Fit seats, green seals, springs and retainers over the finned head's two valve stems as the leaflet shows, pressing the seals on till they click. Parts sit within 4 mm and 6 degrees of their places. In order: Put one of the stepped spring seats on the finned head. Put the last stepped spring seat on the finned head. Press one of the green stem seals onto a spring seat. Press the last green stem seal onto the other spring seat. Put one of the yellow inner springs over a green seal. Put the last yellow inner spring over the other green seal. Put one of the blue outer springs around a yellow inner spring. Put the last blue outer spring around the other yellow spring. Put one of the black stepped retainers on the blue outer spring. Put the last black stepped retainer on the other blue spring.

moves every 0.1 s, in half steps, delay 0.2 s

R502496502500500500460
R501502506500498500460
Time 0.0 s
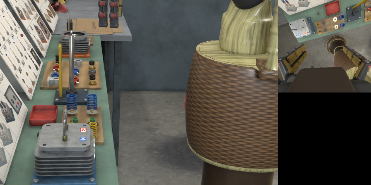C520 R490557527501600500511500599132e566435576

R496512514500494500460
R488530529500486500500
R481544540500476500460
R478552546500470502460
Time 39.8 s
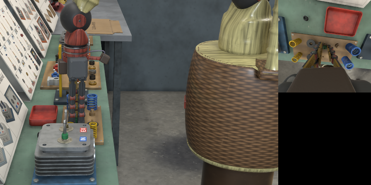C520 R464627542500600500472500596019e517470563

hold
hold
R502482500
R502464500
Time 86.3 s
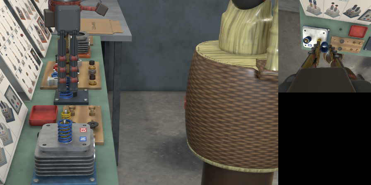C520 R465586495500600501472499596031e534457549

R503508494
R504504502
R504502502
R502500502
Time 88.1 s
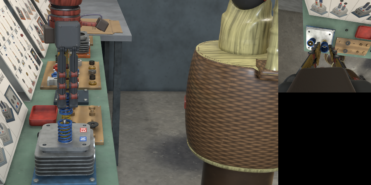C520 R466593490500600500472500596031e531462544

hold
hold
hold
R502506502
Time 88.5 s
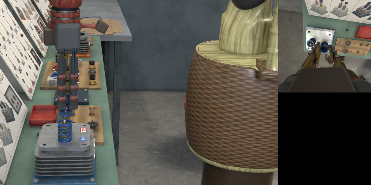C520 R466594490500600500472500596031e531462543

R502518502
R504532502
R504534502
R504528502
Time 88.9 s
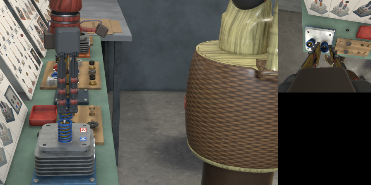C520 R466597490500600500472500596031e530463543

R502516502498500502510
R502506502
R504500502500500500500
hold
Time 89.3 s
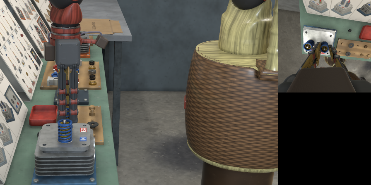C520 R466603490500600500472500596031e529466541

hold
hold
hold
R502496502
hold
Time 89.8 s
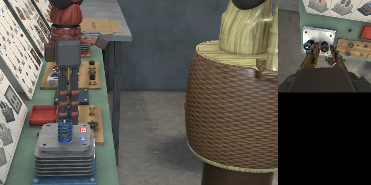C520 R466603490500600500472500596041e528467541

hold
R502476502
R503456504
R507434523
R516430548
R522448579
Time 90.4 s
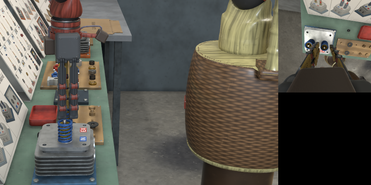C520 R466599490500600500472500596041e530465542

R530478602
R532500615
R531504611
R530522602
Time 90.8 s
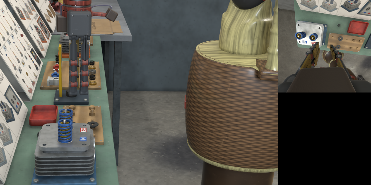C520 R471590507500600499472501596041e536455553

R527542590
R522568567
R513582544
R507582521
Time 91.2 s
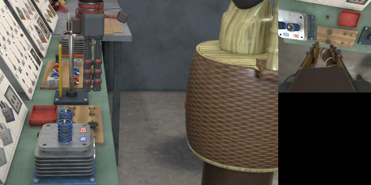C520 R476596527500600499472501596041e539451562

R505566509
R504538502
R504514502
R504502502
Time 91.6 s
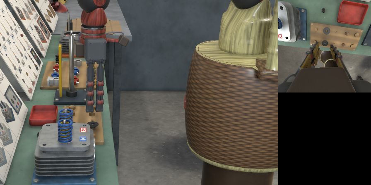C520 R477612531501600500472500596041e532458560

hold
hold
hold
hold
